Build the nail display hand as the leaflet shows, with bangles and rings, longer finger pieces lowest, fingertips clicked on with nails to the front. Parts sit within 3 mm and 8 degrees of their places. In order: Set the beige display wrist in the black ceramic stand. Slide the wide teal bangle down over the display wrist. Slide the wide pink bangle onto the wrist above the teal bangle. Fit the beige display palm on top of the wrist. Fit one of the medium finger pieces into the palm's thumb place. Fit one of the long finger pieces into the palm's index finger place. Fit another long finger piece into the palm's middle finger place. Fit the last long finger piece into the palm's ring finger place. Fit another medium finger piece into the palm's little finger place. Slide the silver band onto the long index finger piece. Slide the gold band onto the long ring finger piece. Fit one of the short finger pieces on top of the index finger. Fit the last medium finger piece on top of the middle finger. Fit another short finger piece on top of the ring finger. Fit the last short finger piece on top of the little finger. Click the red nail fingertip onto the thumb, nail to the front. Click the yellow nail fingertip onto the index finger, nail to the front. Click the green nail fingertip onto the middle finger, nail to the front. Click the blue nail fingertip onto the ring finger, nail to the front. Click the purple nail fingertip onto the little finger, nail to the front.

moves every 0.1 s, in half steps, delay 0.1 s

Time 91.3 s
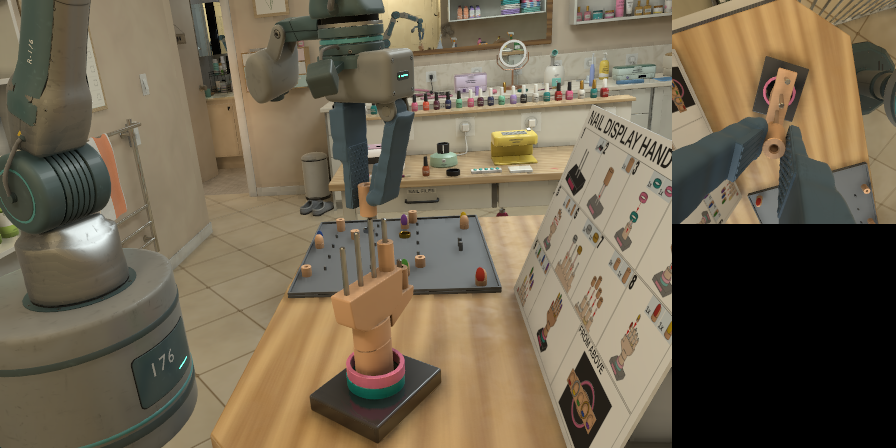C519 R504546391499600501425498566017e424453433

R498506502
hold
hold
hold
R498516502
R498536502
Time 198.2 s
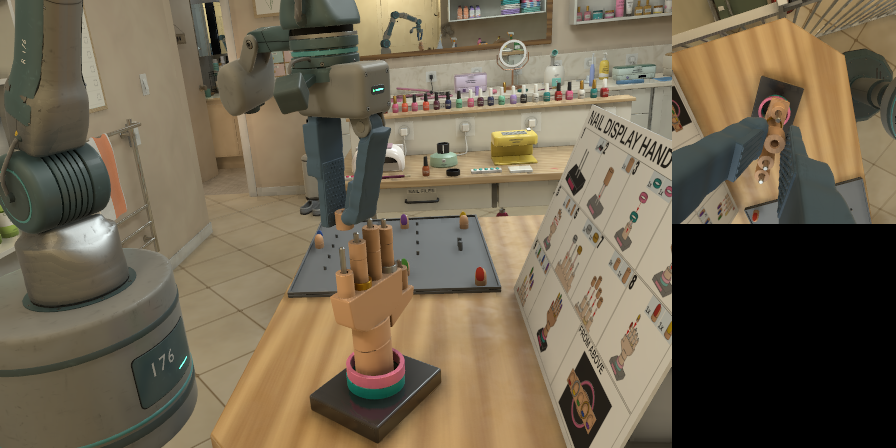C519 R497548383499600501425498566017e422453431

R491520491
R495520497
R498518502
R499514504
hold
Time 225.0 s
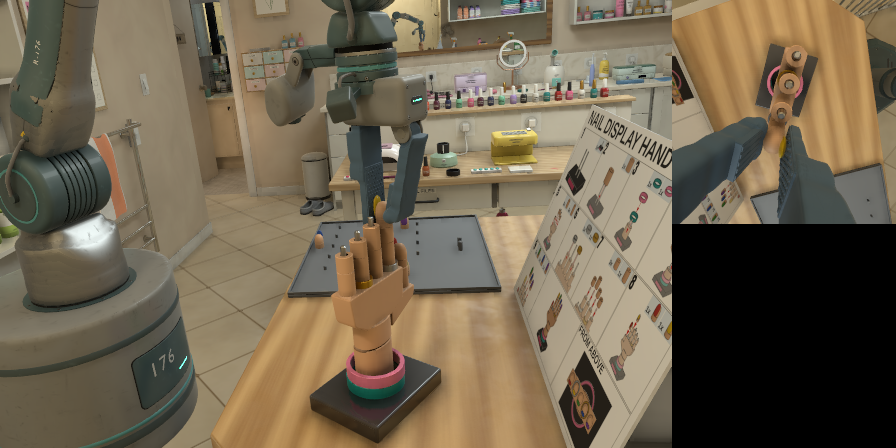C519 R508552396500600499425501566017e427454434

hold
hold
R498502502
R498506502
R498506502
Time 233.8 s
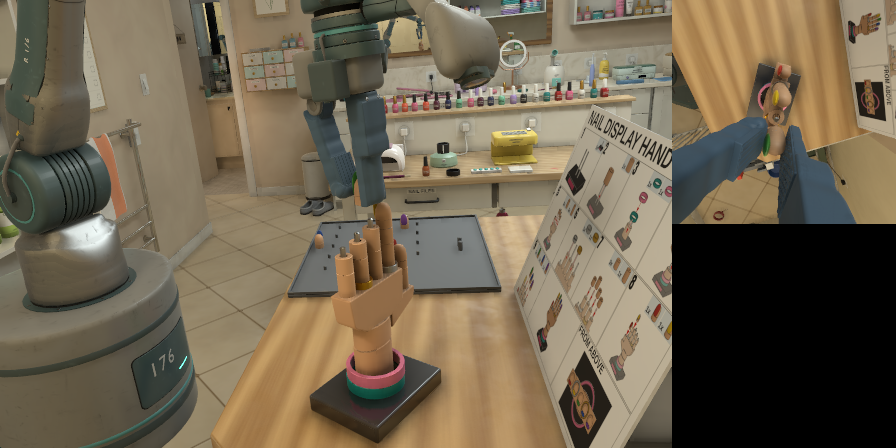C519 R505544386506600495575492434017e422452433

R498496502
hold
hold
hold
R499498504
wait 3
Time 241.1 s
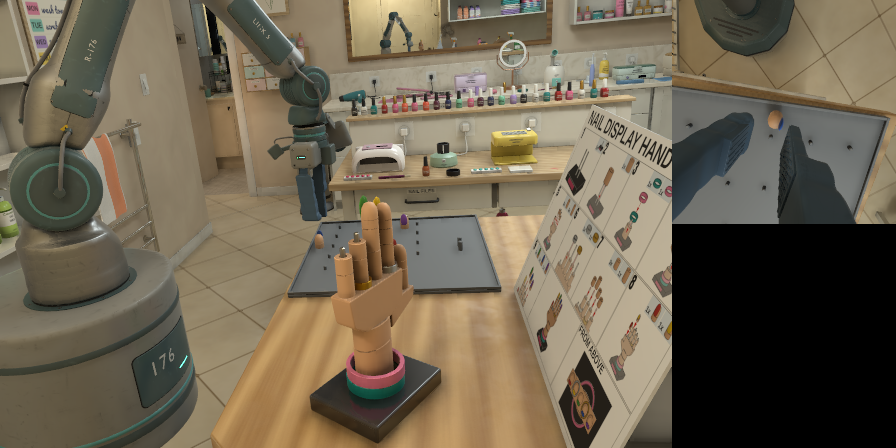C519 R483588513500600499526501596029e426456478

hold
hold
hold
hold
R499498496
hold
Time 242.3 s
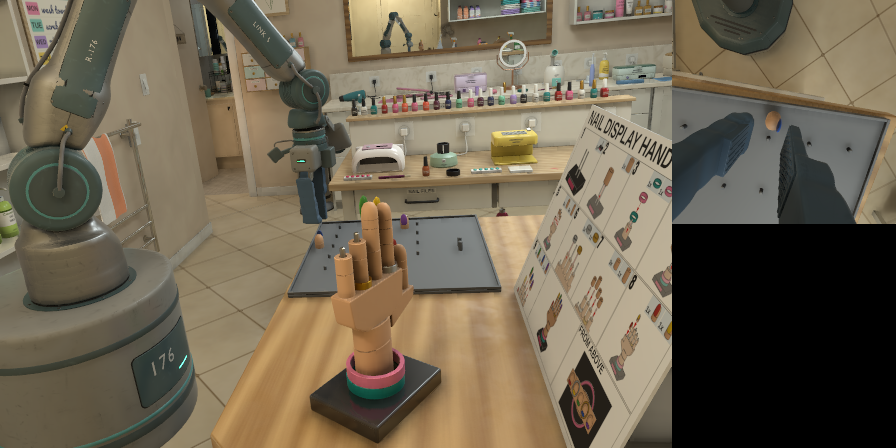C519 R483590513500600500526500597029e427456478

R498544498500500500500
R495540497
R497530496
R497518496
R497508494
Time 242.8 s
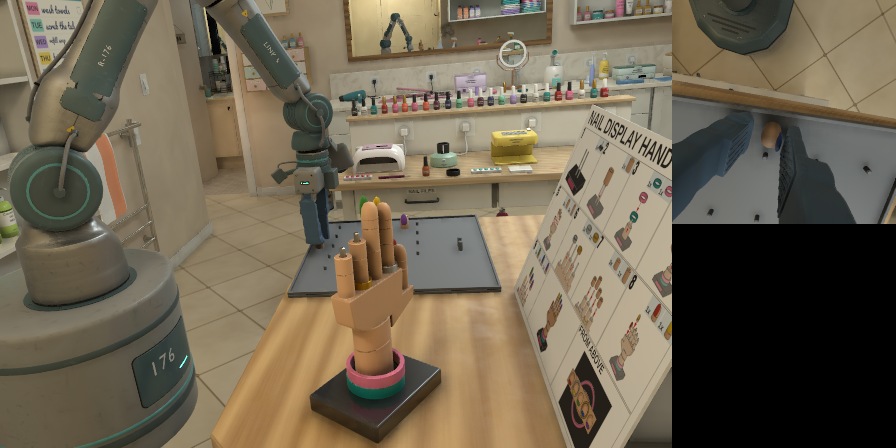C519 R483600513500600500526500597029e434460482

R495502497
hold
hold
R498498498500500500471
hold
hold
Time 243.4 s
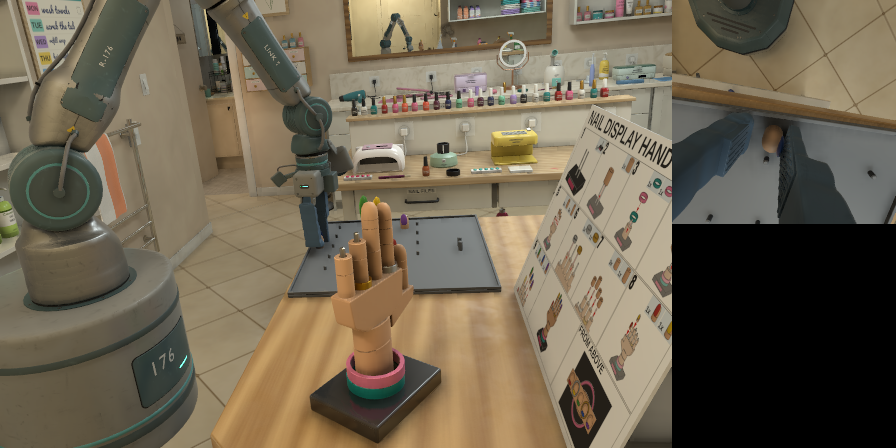C519 R483601512500600500526500597029e434461483

hold
hold
hold
hold
hold
R500470486500496500500
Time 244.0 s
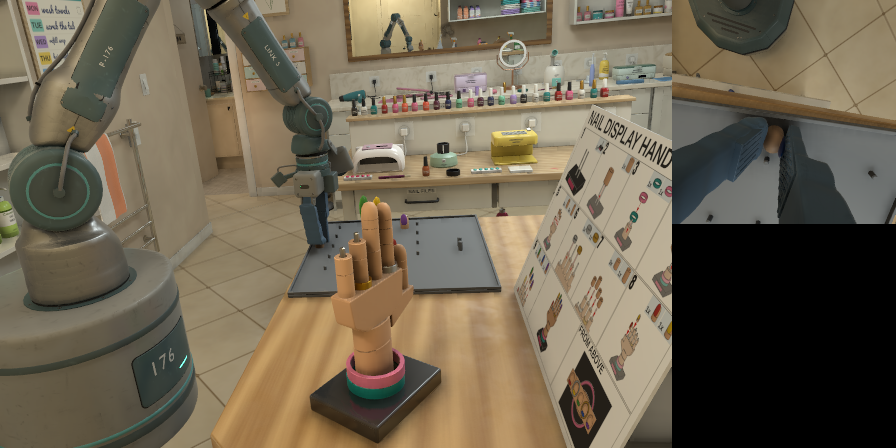C519 R483602512500600500526500597017e434461483

R502442469500494500500
R506424441502488500500
R509426418500484500500
R511428404500478500500
R510432400498476500500
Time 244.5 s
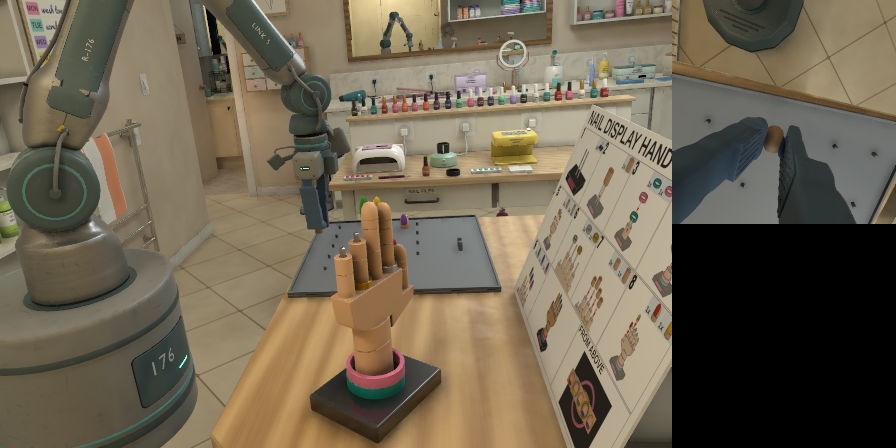C519 R485589502500600501518499598017e427454473

R512434399498476500500
R512436399498474500500
R512436397498472500500
R512438395498470500500
R512438395498470500500
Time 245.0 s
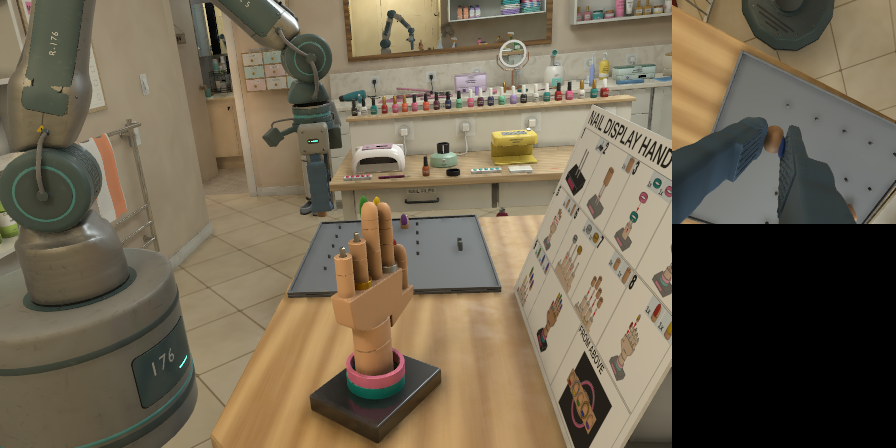C519 R488572477500600502496498600017e415448459

R512440395498470500500
R511440393498470500500
R513442393498470500500
R513444393498470500500
R513446393496468501500
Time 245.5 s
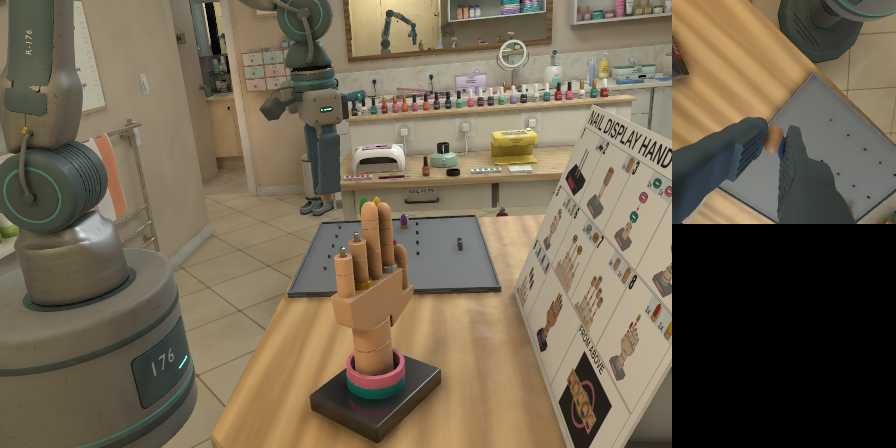C519 R491557450500600502469498595017e409446452

R513446391496470501500
R513448391498470500500
R513450391498472502500
R513452389498472500500
R514458387498474500500
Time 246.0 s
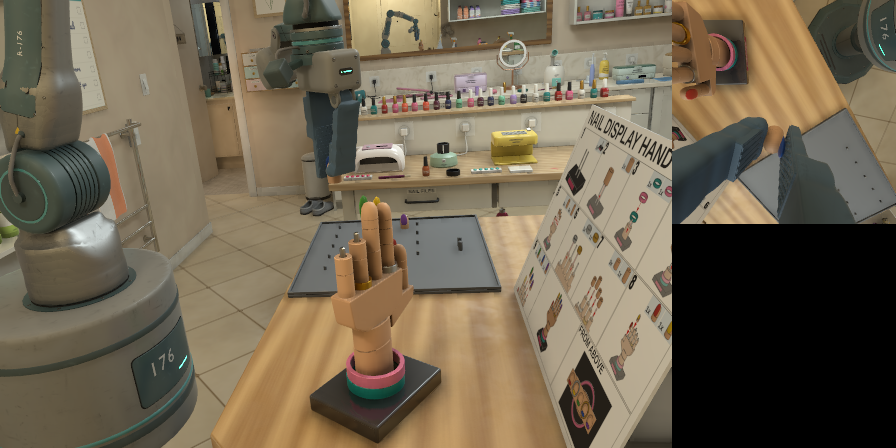C519 R495544423500600502445498584017e410447446

R514462385498476500500
R514472385496478501500
R515484389496478501500
R510510412498482500500
R506530441498488500500
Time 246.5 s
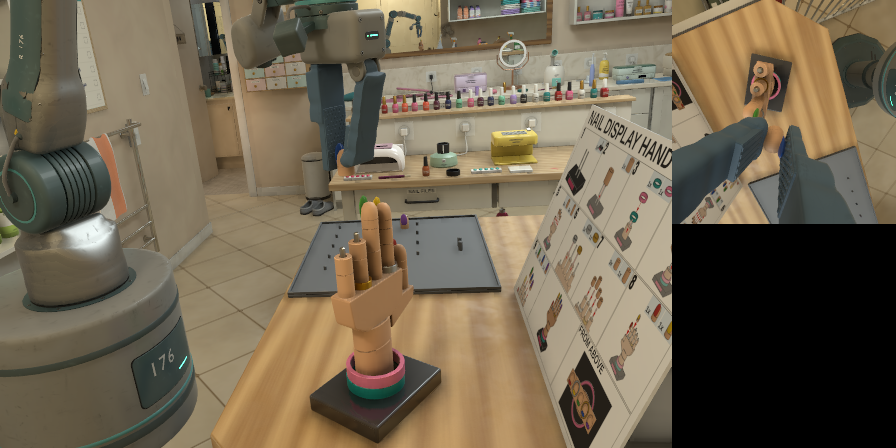C519 R499536394499600502429498570017e418450436

R502528473
R499510494
hold
hold
hold
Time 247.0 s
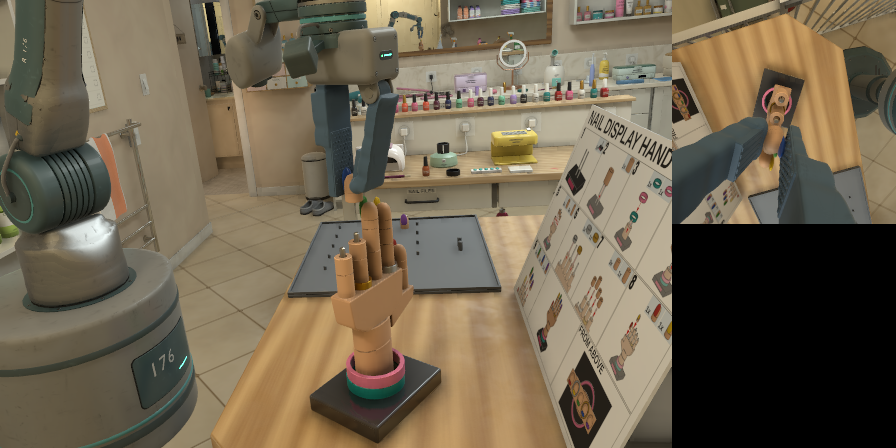C519 R500541386499600501425499566017e421452432

hold
hold
R499498504
hold
hold
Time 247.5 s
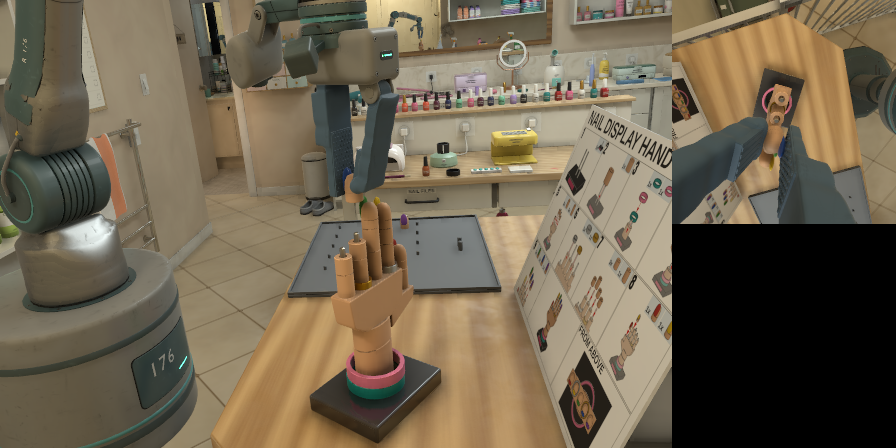C519 R500541386499600501425499566017e421452432

hold
R498510500
R496522501498498498500
R496532501
R496532501
R496528501500502498500
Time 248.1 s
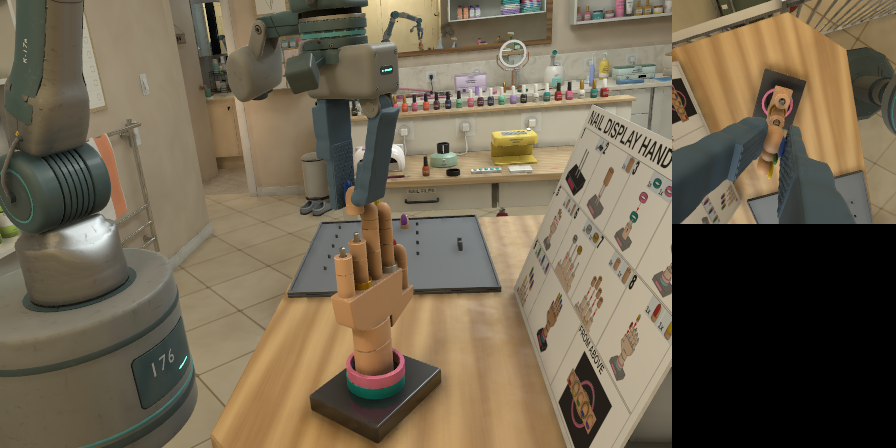C519 R500545386499600500424500565017e422452432

R496522501
R498512502
R498508502
R498510502
R498512502
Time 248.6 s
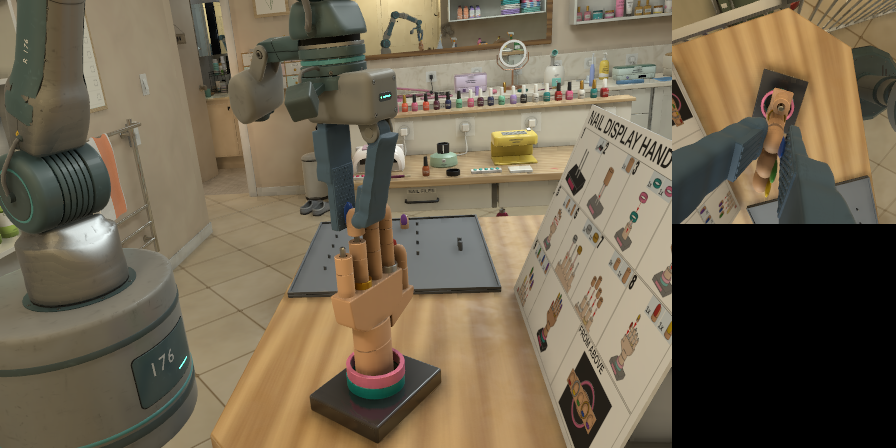C519 R499550386500600500425500566017e422453432

R498512502
R498514502
R498516502
R496518503
R496512503
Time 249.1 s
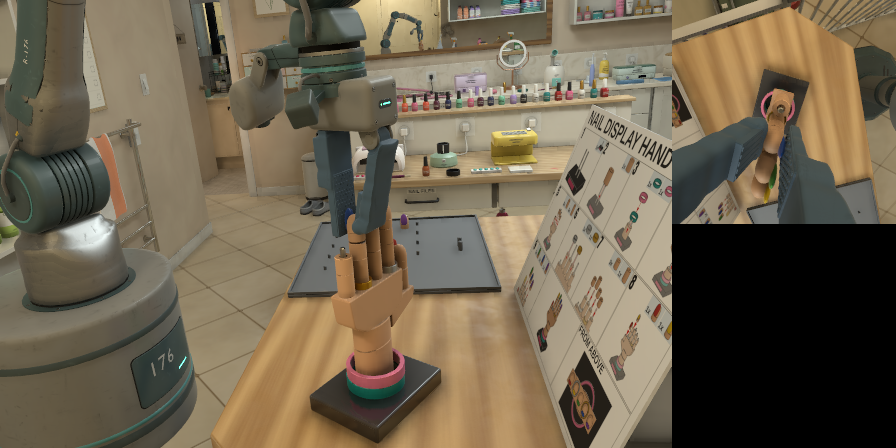C519 R499552386501600500425501566017e423453431

hold
hold
R498504502
R498498502
R498494502
R496490503
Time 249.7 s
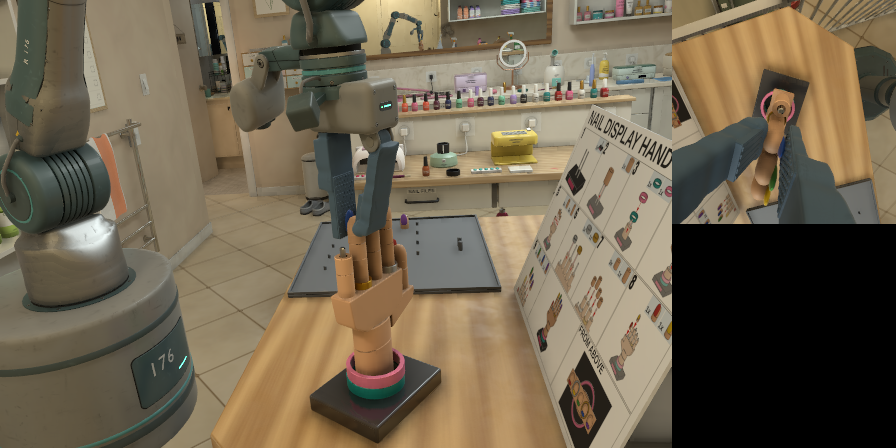C519 R500552386500600500425500566017e423453431

R496488503
hold
hold
hold
R498500502
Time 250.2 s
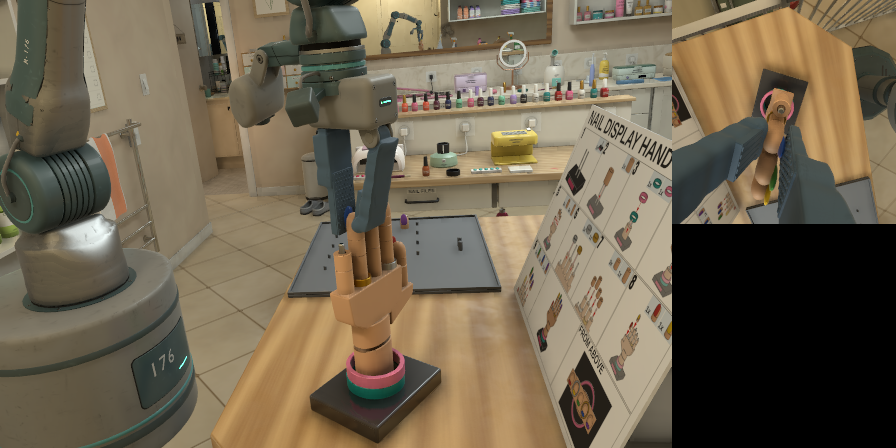C519 R499551386500600500425500566017e423453431

R498504502
R498504502
R498500502500500500510
R498498502500500500508
hold
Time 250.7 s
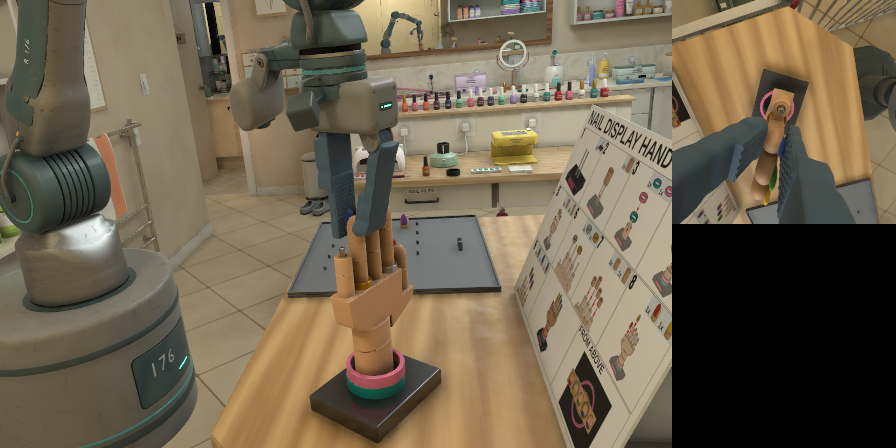C519 R499552386500600500425500566018e423453431

hold
hold
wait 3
R496494503
R495488505
R497462505
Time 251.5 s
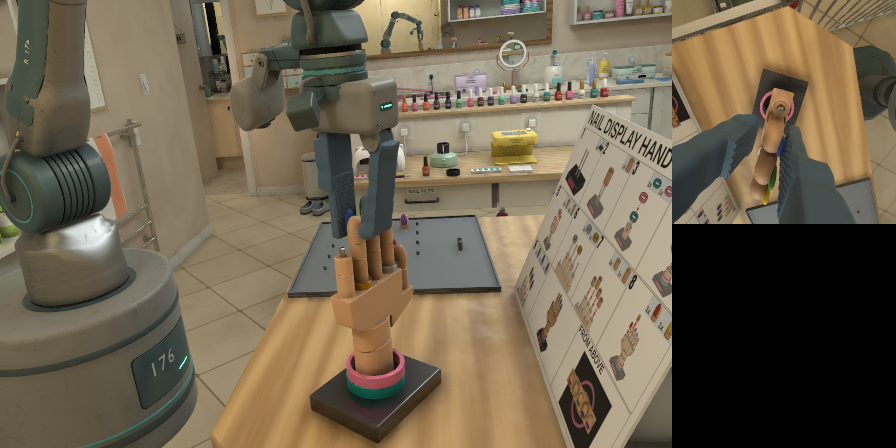C519 R499552386500600500425500566025e423453431

R499436508
R504426532500504500500
R511436563500510500504
R517464595500516500500
R521490610500518500500
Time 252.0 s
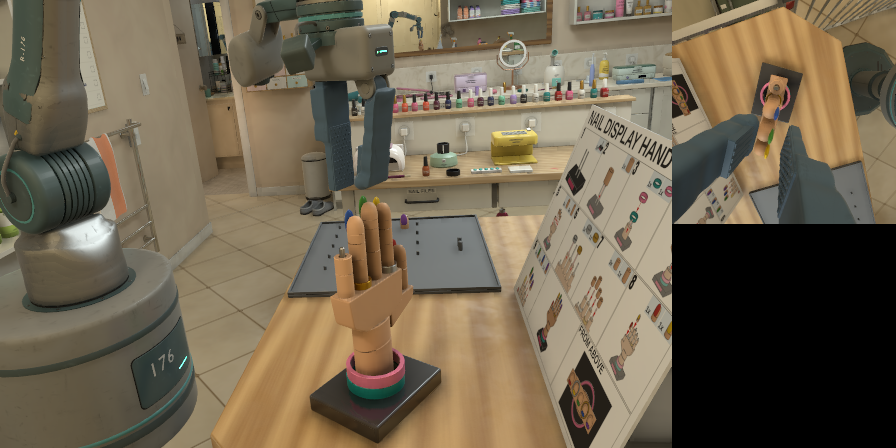C519 R500539392500600500427500569025e419451436

R522510616500520500500
R522516614500520500500
R522520612502522500500
R522524612502524500500
R522528612502524500500
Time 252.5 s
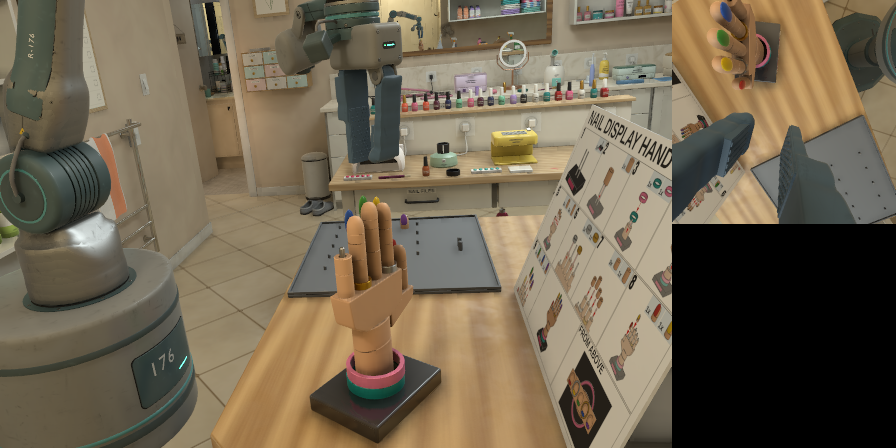C519 R506540420500600499441501580029e418449444

R520530612502526500500
R519532610502526500500
R521534608502526498500
R521536608502526498500
R521538608502528500500
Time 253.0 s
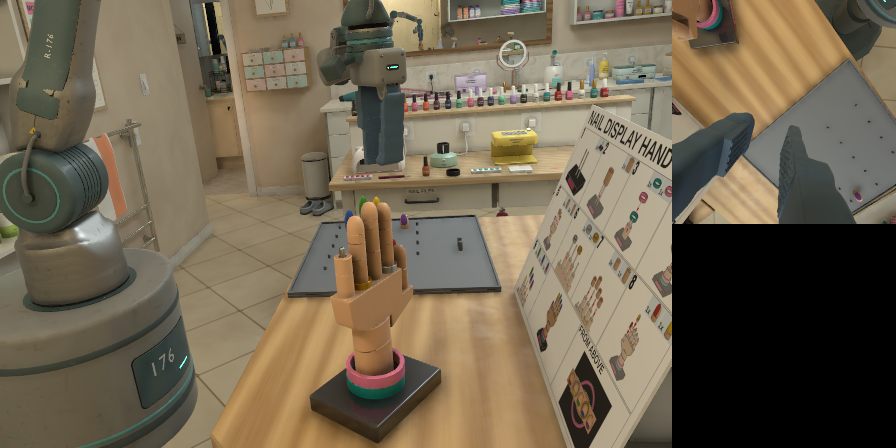C519 R512548449500600499460501592029e423451452

R521538606502528500500
R521542606502528498500
R519542604502528498500
R519544604504526497500
R520546602504526499500
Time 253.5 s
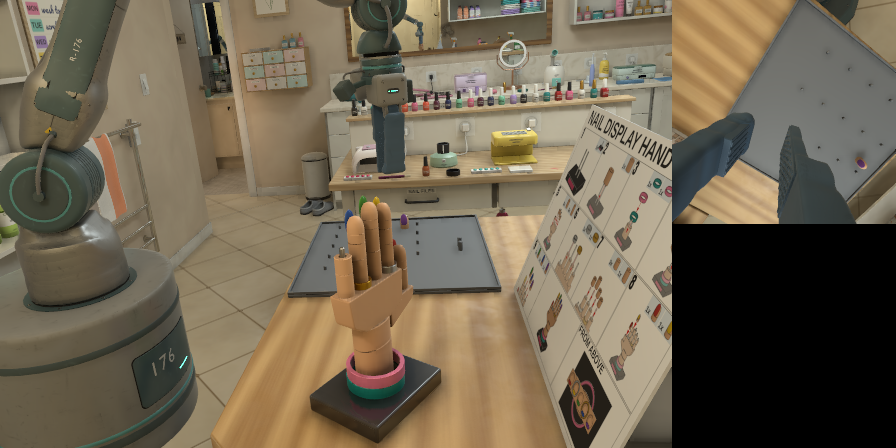C519 R517559476500600499484501599029e432455461

R520548602502526500500
R520550602502526498500
R520552600502524498500
R520554598502522498500
R520556598502520500500
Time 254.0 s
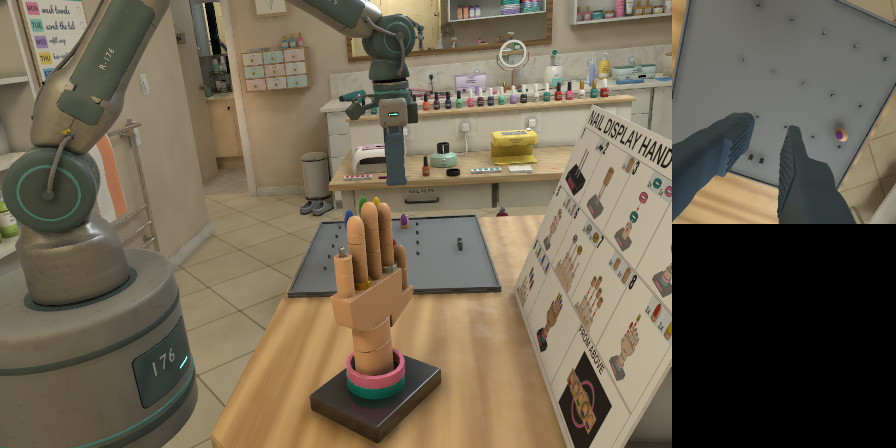C519 R523571502500600499507501600029e443464474

R520558596502520498500
R519558592502518498500
R515552581502516498500
R511544563502512500500
R507524535
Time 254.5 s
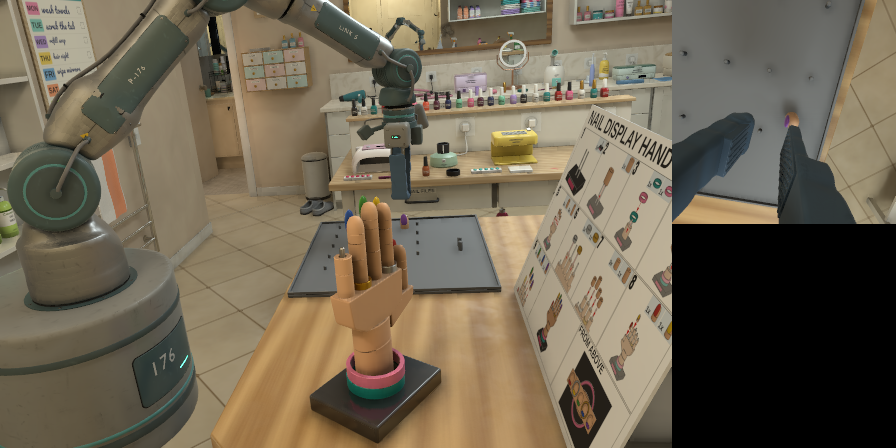C519 R528586527500600499524501597029e453477488

hold
hold
hold
R498498498
hold
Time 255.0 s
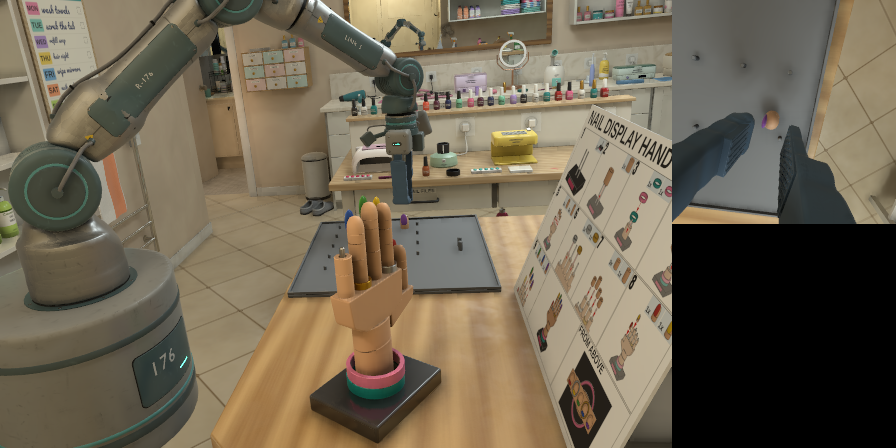C519 R529589531500600500526500596029e455481491

R497498496
hold
R495496497
hold
hold
